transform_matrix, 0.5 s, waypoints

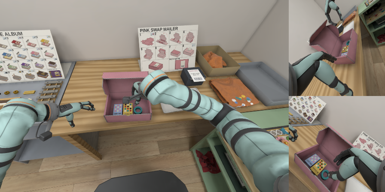R 442 -22 963, 1 22 -98, 100 6 3, 30, tips 12 18 105, 18 61 105, 3 61 105. L 427 210 893, 9 -11 -99, -65 75 -14, 81, tips 12 13 102, 17 -90 104, 4 -92 104. Base. Head -8 43. Camera 147 -11 1349, 62 -10 -78, -14 -99 2
right matrix: -0.065 0.998 0.013 0.442 0.974 0.061 0.216 -0.022 0.215 0.027 -0.976 0.963; gripper: 0.030; thumb: 0.012 0.018 0.105; index: 0.018 0.061 0.105; middle: 0.003 0.061 0.105
left matrix: -0.754 -0.651 0.089 0.427 -0.657 0.747 -0.106 0.210 0.003 -0.138 -0.990 0.893; gripper: 0.081; thumb: 0.012 0.013 0.102; index: 0.017 -0.090 0.104; middle: 0.004 -0.092 0.104
base: 0.000 0.000 0.000
head: -0.140 0.753

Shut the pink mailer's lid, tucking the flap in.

right matrix: 0.062 0.982 -0.181 0.464 0.922 0.013 0.387 -0.009 0.382 -0.190 -0.904 1.036
left matrix: -0.754 -0.651 0.089 0.427 -0.657 0.747 -0.105 0.210 0.002 -0.138 -0.990 0.893; gripper: 0.080; thumb: 0.013 0.013 0.102; index: 0.017 -0.091 0.103; middle: 0.004 -0.091 0.104
